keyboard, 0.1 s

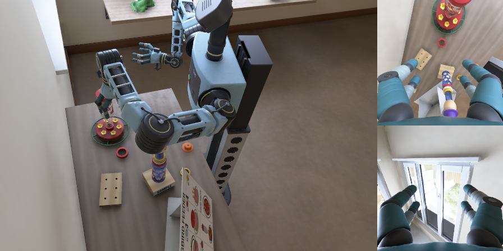R -183 977 1308, -96 0 26, -26 0 -96, 85, tips 18 -51 131, 19 51 131, -19 50 131, -19 -50 131. L -201 816 738, -1 100 0, 71 1 70, 80, tips 19 48 131, 19 -48 131, -19 -48 131, -19 48 131. Base. Camera 1162, 8 77 63, 99 -10 0

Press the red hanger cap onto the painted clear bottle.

-
